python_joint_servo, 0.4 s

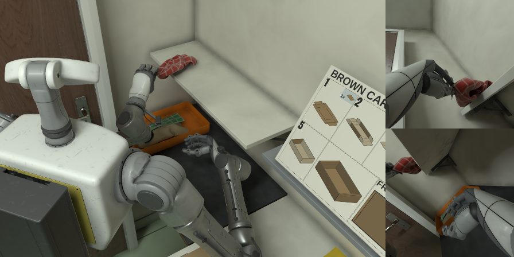R joints 2 36 -11 121 88 -43 36, 521 -137 152, -14 97 -21, 99 14 0, 33, tips 15 26 134, 25 75 135, 7 75 135, -11 76 131. L joints 34 12 -52 114 -69 -73 62, 602 19 390, 96 15 -22, -23 2 -97, 0, tips 18 -49 135, 26 -63 135, 6 -55 137, -11 -58 131. Torso joints 737. Base. Camera -462 -523 1108, 72 27 -64, 34 -94 -1
right.servo_j([0.038, 0.625, -0.195, 2.115, 1.532, -0.758, 0.636])
right.gripper.move(0.033)
right.move_thumb(0.015, 0.026, 0.134)
right.move_index(0.025, 0.075, 0.135)
right.move_middle(0.007, 0.075, 0.135)
right.move_ring(-0.011, 0.076, 0.131)
left.servo_j([0.598, 0.216, -0.901, 1.994, -1.206, -1.278, 1.089])
left.gripper.move(0.000)
left.move_thumb(0.018, -0.049, 0.135)
left.move_index(0.026, -0.063, 0.135)
left.move_middle(0.006, -0.055, 0.137)
left.move_ring(-0.011, -0.058, 0.131)
torso.move(0.737)
base.move(0.000, 0.000, 0.000)

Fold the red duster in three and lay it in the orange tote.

right.servo_j([0.038, 0.625, -0.195, 2.116, 1.531, -0.758, 0.637])
right.move_index(0.025, 0.076, 0.135)
left.servo_j([0.584, 0.166, -0.947, 2.049, -1.235, -1.317, 1.000])
left.move_thumb(0.019, -0.056, 0.132)
left.move_index(0.025, -0.058, 0.133)
left.move_middle(0.006, -0.049, 0.134)
left.move_ring(-0.011, -0.059, 0.132)
